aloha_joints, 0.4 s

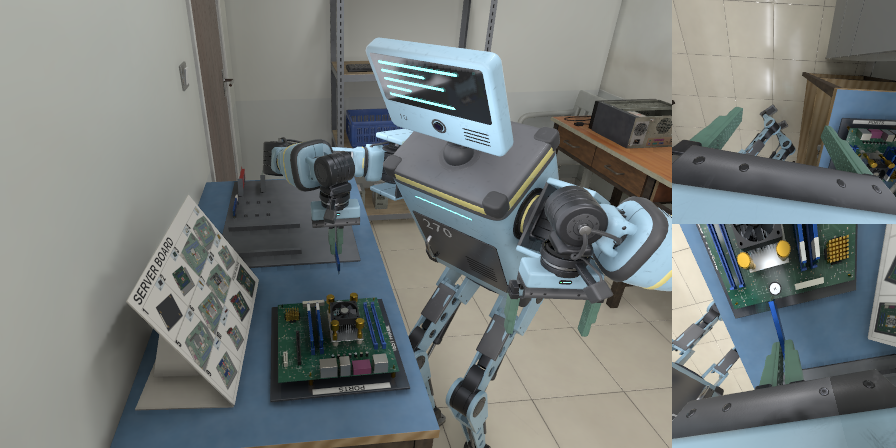R joints 128 36 -76 120 -76 102 30, 408 -131 152, -1 0 -100, 83 -56 -1, 5. L joints 151 75 -88 119 112 -113 93, 380 379 225, -1 1 -100, 71 -71 -1, 110. Torso joints 338. Base. Camera 1036 612 751, -57 -67 -48, -76 65 -1
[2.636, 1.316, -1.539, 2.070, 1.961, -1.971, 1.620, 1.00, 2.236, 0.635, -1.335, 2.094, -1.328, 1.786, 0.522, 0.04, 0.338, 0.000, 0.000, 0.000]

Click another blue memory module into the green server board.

[2.636, 1.316, -1.539, 2.070, 1.961, -1.971, 1.620, 1.00, 2.231, 0.327, -1.376, 1.883, -1.394, 1.752, 0.608, 0.00, 0.338, 0.000, 0.000, 0.000]
